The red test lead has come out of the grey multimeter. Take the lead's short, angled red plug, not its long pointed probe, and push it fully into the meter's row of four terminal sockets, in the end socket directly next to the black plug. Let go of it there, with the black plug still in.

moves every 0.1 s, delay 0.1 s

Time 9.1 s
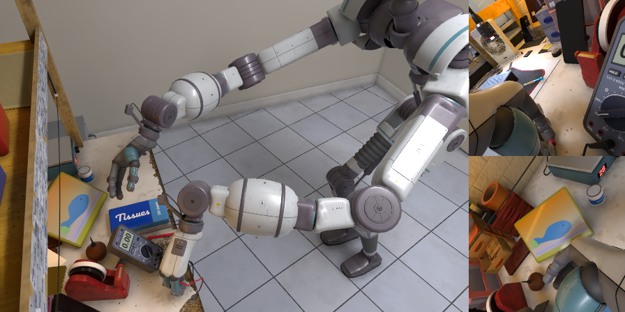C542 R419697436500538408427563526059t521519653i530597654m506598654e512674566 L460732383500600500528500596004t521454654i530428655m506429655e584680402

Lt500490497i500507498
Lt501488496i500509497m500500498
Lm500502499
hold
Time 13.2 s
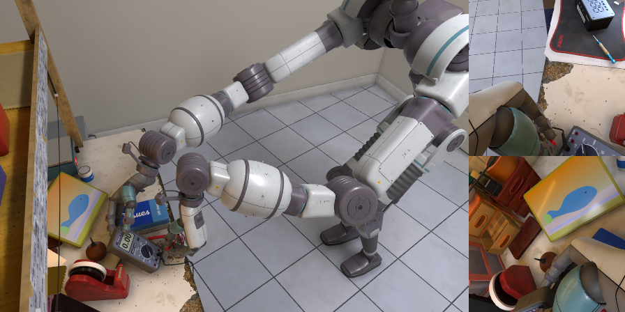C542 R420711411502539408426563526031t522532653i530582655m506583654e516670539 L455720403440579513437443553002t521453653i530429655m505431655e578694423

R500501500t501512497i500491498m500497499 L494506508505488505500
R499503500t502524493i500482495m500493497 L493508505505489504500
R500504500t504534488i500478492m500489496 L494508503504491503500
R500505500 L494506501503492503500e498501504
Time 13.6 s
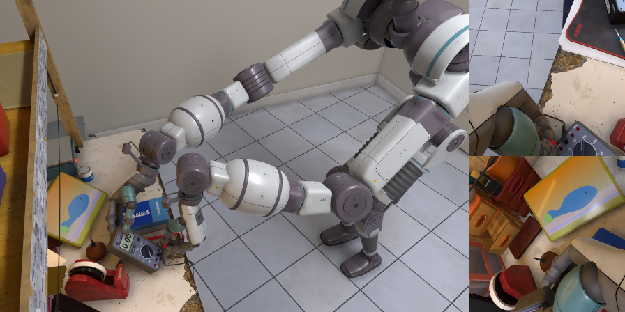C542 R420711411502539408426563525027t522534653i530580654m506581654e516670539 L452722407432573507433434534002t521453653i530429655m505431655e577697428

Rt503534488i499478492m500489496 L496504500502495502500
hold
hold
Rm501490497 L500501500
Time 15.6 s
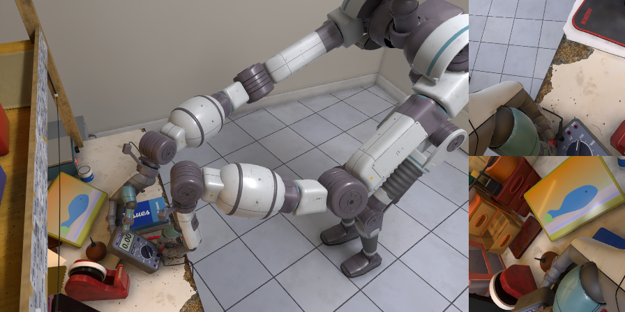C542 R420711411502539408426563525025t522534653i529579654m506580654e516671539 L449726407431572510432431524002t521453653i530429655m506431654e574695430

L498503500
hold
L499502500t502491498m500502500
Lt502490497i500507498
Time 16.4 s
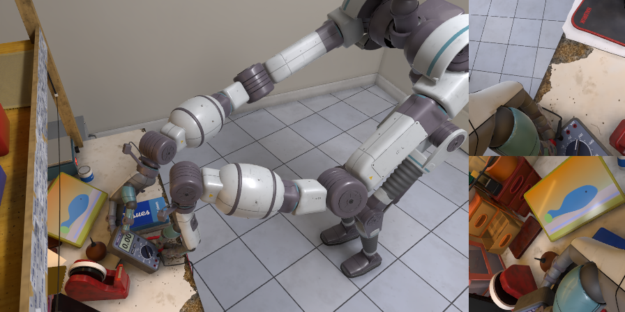C542 R420711411502539408426563525025t522534653i529579654m506580654e516671539 L448726406431572509432431524002t522452653i530429655m506431654e574695430

hold
hold
hold
hold
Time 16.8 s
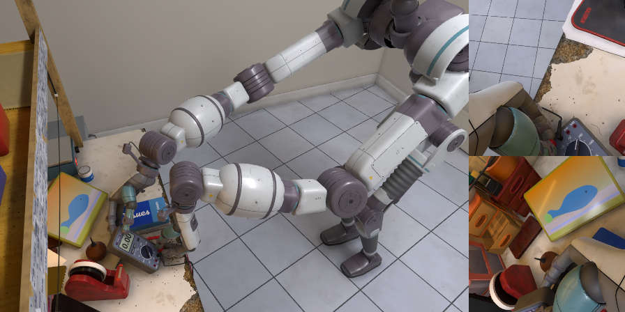C542 R420711411502539408426563525025t522534653i529579654m506580654e516671539 L448726406431572509432431524002t521453653i530429655m506431654e574695430

hold
L499501499t502491497i500507498
Lt501497499i500502499m500501500
Lt500501500i500499500m500499500
hold
Lt500501500i500499500m500499500
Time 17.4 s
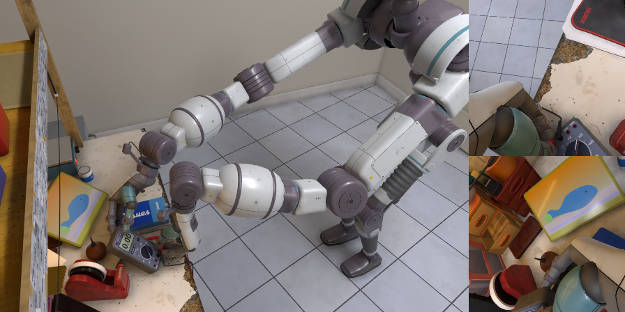C542 R420711411502539408426563525025t522534653i529579654m506580654e516671539 L448726406431572510432431524003t521454654i530428655m506431654e574695430

Lt500501500i500499500m500499500
Lt500503500i500497500m500496500
Lt500504500i500496500m500495500
Li500498500m500497500
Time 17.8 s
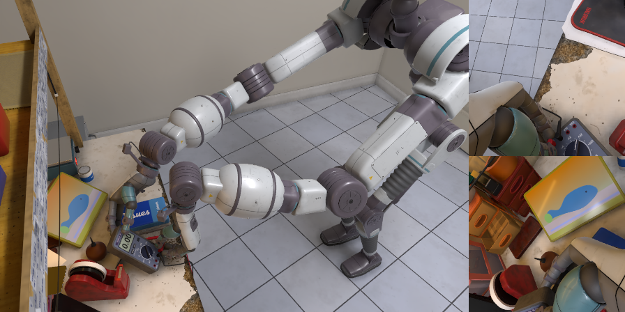C542 R420711411502539408426563525025t522534653i529579654m506580654e516671539 L448726406431572510432431524007t521455654i530427655m506429654e574694430

Lt500501500
Li500501500
L501499500
L502498500
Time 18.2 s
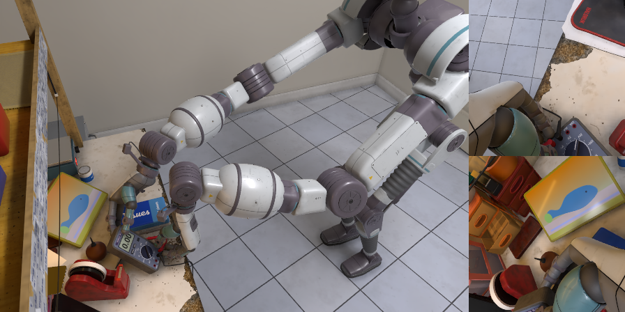C542 R420711411502539408426563525025t522534653i529579654m506580654e516671539 L448726406431572509432431524012t521458654i530425655m506426654e574694430

L503497499
L502497499
L502498499
L501499500
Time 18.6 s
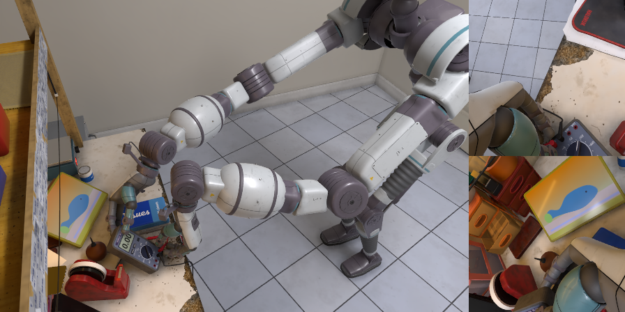C542 R420711411502539408426563525025t522534653i529579654m506580654e516671539 L449725406431572509432431524012t521458654i530425655m506426654e574695430

Lt500501500
hold
Lt500497500i500503500
L500500499t500494500i500506500m500504501
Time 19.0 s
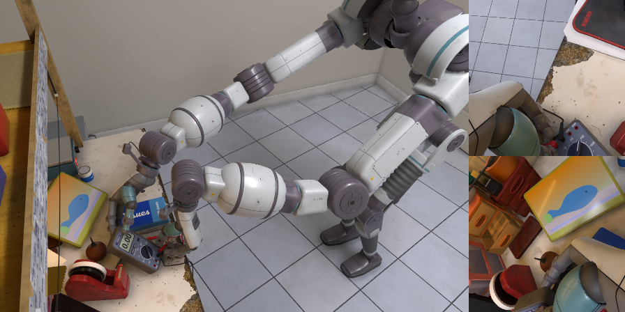C542 R420711411502539408426563525025t522534653i529579654m506580654e516671539 L450724406431572509432431524013t521459654i530425655m506426654e574695429

Lt500494500i500506500
Lt500494499i500507499m500505500
Lt500495499i500504499m500506499
L500500500t500496500i500501500m500506500
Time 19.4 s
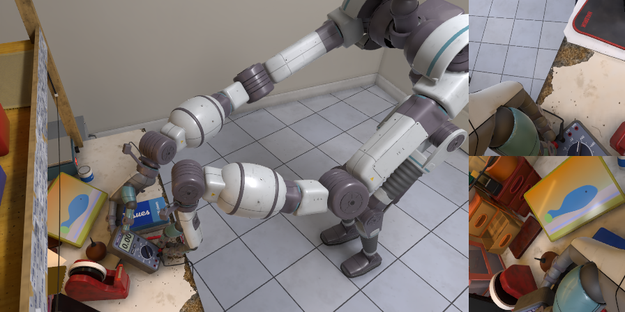C542 R420711411502539408426563525025t522534653i529579654m506580654e516671539 L450724406431572509432431524000t521451653i530431655m506430655e575695429

L500498501t500499499i500503499m500501499
L499497502500499501500t501496498i500505498m500500498
L498497503499499501500
L497497503t501494499i500506499m500503500
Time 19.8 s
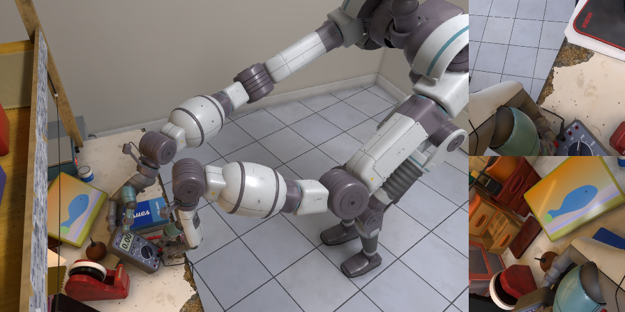C542 R420711410502539408426563525025t522534653i529579654m506580654e516671539 L450723406431572509432431524000t521449652i530433654m506432654e575695429

L497498503t501494498i500507498m500503500
L497499502t501493499i499508498
L497501501500500500500t501493498i499509497
L497501501t501493498i499510497
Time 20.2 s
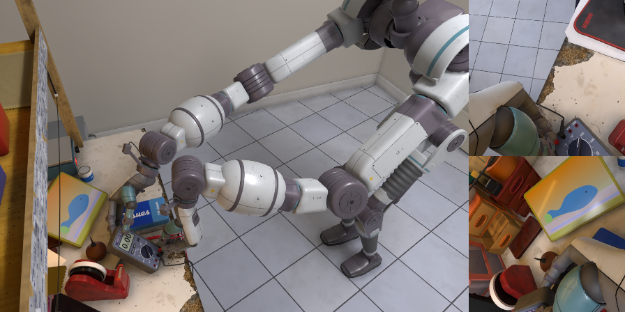C542 R420711411502539408426563525025t522534653i529579654m506580654e516671539 L449722407431572508432431524000t522447652i530432655m506435654e574695430

L497502501t501495498i500508497
Lt500501500i500505498m500499500
hold
Ri500479493m500490496
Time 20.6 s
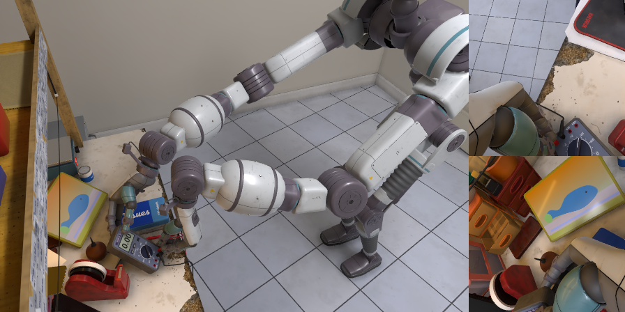C542 R420711411502539408426563525025t522534653i529579654m506580654e516671539 L449723407431572508432431524000t521447652i530433655m506435654e574695430

hold
Lt501495499i499507498m500501500
L498500501t502489496i499511496m500503499
L499499501500500500500
R500505500 Lt501498499i499507498m499500500
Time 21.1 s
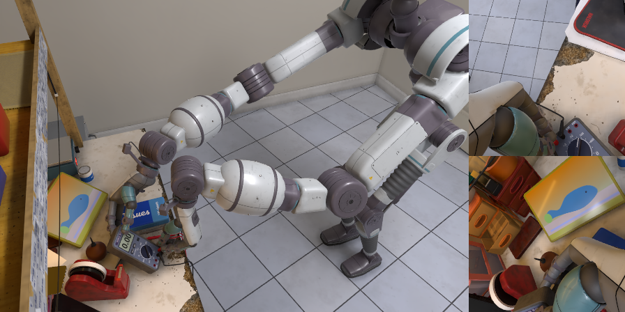C542 R420711411502539408426563525025t522534653i530579654m506580654e516671539 L449723407431572508432431524000t521446652i530433655m506435654e574695430

R500506500 L497501501t500501500i499505498m500499500
L495503501t500501500i500504498
R500507500 L492505502
R500508499 L491507502500500501500t501499500i500505499
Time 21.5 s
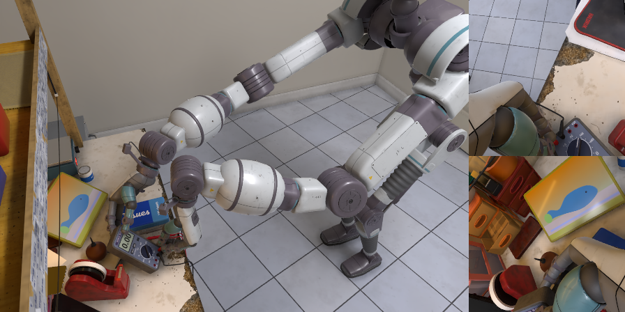C542 R420711411502539408426563525025t522534653i530579654m506580654e516671539 L449723407431572507431432524000t521448652i530432655m506434653e574695431

R501509499 L489508502m500500501
R502510498 L489510502t501493498i499509497m500501500
L487511503t501498499i500504498m500500501
L487511503t501499500
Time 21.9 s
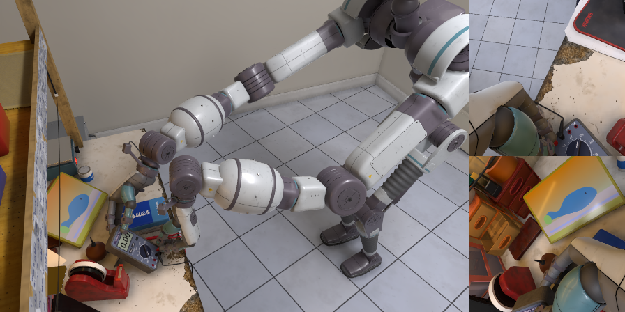C542 R419711411501539408426562525025t524535653i531580654m506580654e517670539 L448723407431572506431431524000t521448652i530434655m506434654e573694431

L487511503i500504499
Lm500500499
hold
L489510503
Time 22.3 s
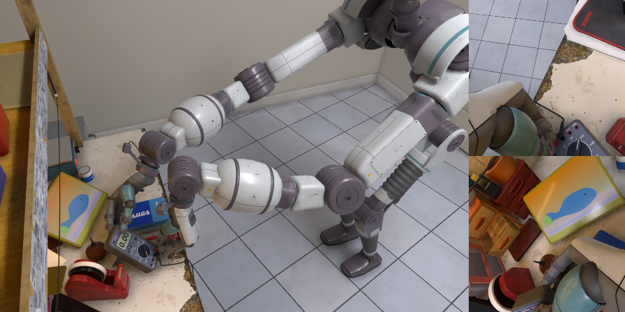C542 R419711412501539408426562525025t525536653i531581655m506581654e516670539 L447724407431572506431432524000t521448653i530434655m506434654e572694432

hold
hold
R504509496 L492508502
L496505502
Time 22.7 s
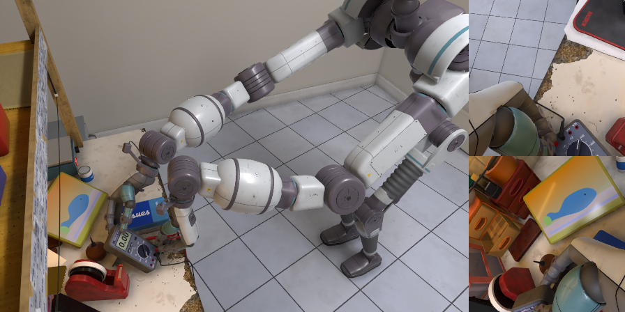C542 R419711412501539408426562525025t525536653i531581655m506581654e516670539 L447724407431572506431432524000t521449653i530434655m506434654e572694432

R503507496 L499502501
R504505496 L503498500
R504503496 L506496500
R504501497t500525492i499483494m500492497 L508494499
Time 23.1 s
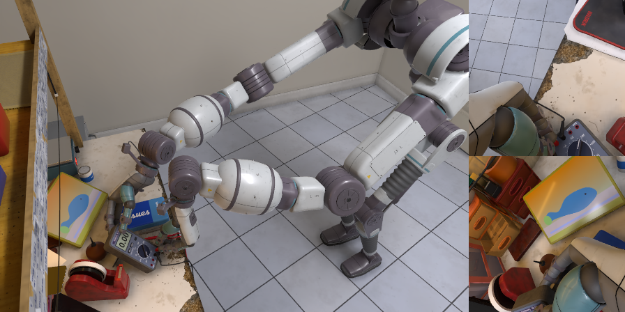C542 R419711411501539408426562525025t525536653i531581655m506581654e516671539 L447723408430572506431431524000t521448653i530434655m506434654e573695431

R502501498t500509498i500494499m500497499 L509491499499502501500e509504492
R501500499t501500500i501500500m501500500 L511490498498503502500
R500499499t501500500i500501500m500501500 L513488498497504502500t501505500i500496500m500494501
Rt500500499i500501500m500501500 L513489499498504502500t501517501i500485500m500483501
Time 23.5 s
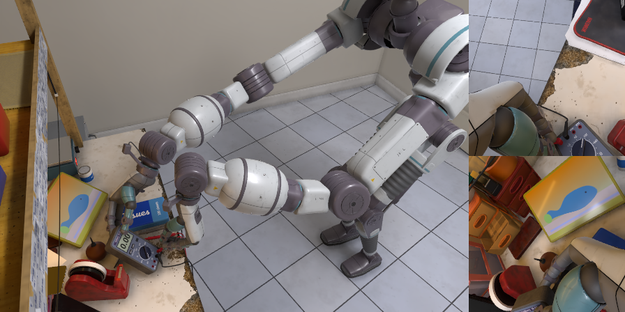C542 R420711411502539408426563525027t524534653i531581655m506581654e516671539 L451720407429571507433430527000t521448653i530434655m506434654e576697429

R500498500i500501500m500501500 L513488499498504503500t500525501i500477500m500482500
R500499502t500498500i500502500m500503500 L513489499497504503500t500521500i499480500m500482500
R500495507t499493500i500507499m500507499 L513488499497505503500
R500491513t498490500i499511499m500511499 L512488499497505502500
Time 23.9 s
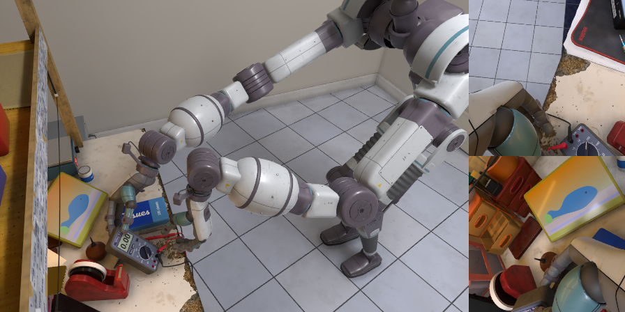C542 R420710411502539408426563526031t524533653i531584655m506584655e516670539 L456715407427568508437429533036t521471654i530414655m506415654e582700426

R499484525t498489500i499511500m500511500 L512489498498504502500
R499479533t498492500e492507537 L511490499498503502500
R498477535m500502500e493506538 L509491500498503502500
R500480531500499500500 L509492499498503502500
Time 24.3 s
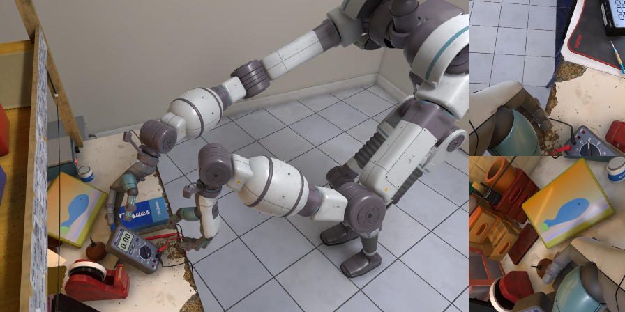C542 R420706417501540408426562526053t523523653i530595654m506595654e514672550 L460711406426566510441428538045t521475653i529410655m506409654e587702423

R500484526 L508494499498503502500
R500487520 L507494499
R499492512
R499497505
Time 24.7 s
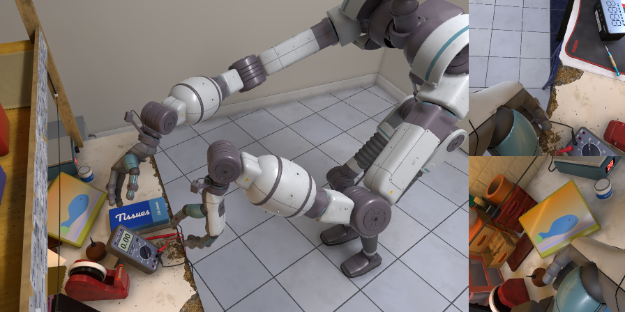C542 R420697430501540408426562526057t522520653i530597655m506596654e512673561 L464707406424564511445428542045t521475653i529410655m506409654e590704421

hold
hold
hold
hold
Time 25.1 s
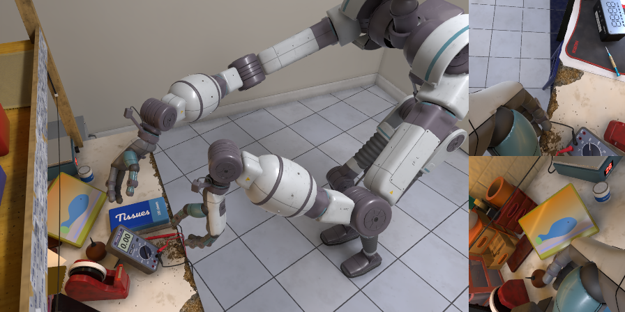C542 R419696431502540408426562526057t522520653i530597655m506596654e511673562 L464707406424564511445428542045t521475653i529410655m506409654e590704421

hold
L500500500
hold
hold
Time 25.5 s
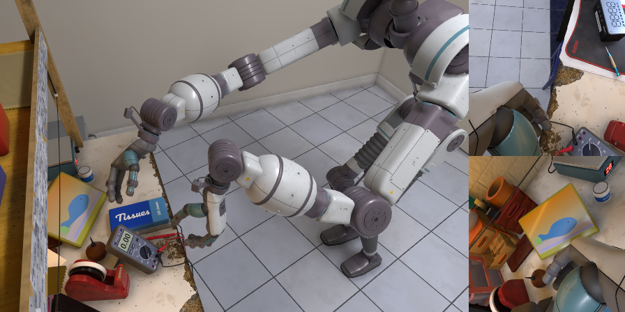C542 R419696431502540408426562526057t522520653i530597655m506596654e511673562 L464707406424564511445428542045t521475653i529410655m506409654e590704421

hold
hold
hold
hold
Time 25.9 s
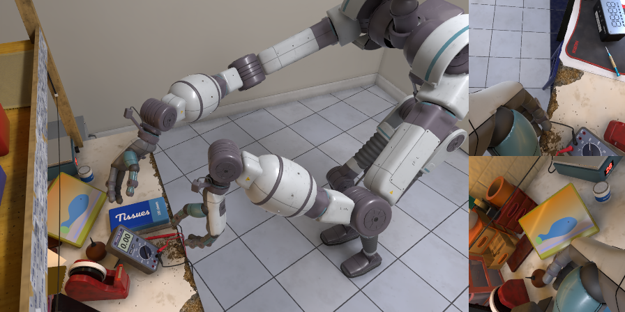C542 R419696431502540408426562526057t522520653i530597655m506596654e511673562 L464707406424564511445428542045t521475653i529410655m506409654e590704421

done
